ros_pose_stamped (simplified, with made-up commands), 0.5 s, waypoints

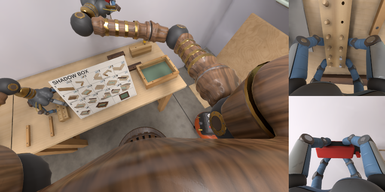R 841 -3 472, 92 -40 0, 28 65 -71, 56, tips 0 -37 177, 36 0 177, -2 39 177, -38 1 177. L 517 487 25, 4 -18 -98, -85 51 -13, 86, tips 0 52 178, 54 -2 178, 1 -54 178, -51 1 178. Base. Camera 95 -12 746, 41 -11 -91, -26 -97 0
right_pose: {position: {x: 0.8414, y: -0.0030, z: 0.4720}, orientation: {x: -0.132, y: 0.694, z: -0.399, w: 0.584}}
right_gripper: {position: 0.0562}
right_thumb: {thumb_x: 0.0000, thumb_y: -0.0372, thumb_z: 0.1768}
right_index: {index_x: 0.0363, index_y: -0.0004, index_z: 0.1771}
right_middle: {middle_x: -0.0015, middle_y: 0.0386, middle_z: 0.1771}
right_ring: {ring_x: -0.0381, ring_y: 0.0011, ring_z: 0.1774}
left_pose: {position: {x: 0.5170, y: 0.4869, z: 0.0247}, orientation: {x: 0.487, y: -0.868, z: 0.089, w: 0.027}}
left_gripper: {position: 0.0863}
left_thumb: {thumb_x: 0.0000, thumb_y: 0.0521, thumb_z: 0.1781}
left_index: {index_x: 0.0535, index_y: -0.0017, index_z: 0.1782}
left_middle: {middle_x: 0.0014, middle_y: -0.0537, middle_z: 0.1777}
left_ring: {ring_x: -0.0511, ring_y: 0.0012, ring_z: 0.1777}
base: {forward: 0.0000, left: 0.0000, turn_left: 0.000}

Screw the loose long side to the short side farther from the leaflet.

right_pose: {position: {x: 0.8414, y: -0.0031, z: 0.4725}, orientation: {x: -0.132, y: 0.694, z: -0.399, w: 0.584}}
right_gripper: {position: 0.0407}
right_thumb: {thumb_x: -0.0020, thumb_y: -0.0071, thumb_z: 0.1607}
right_index: {index_x: -0.0057, index_y: 0.0155, index_z: 0.1511}
right_middle: {middle_x: 0.0115, middle_y: -0.0064, middle_z: 0.1471}
right_ring: {ring_x: 0.0089, ring_y: -0.0168, ring_z: 0.1464}
left_pose: {position: {x: 0.5170, y: 0.4892, z: 0.0246}, orientation: {x: 0.486, y: -0.869, z: 0.090, w: 0.027}}
left_gripper: {position: 0.0715}
left_thumb: {thumb_x: 0.0000, thumb_y: 0.0458, thumb_z: 0.1766}
left_index: {index_x: 0.0445, index_y: 0.0054, index_z: 0.1762}
left_middle: {middle_x: -0.0046, middle_y: -0.0457, middle_z: 0.1757}
left_ring: {ring_x: -0.0431, ring_y: -0.0036, ring_z: 0.1757}
base: {forward: 0.0001, left: 0.0000, turn_left: 0.000}
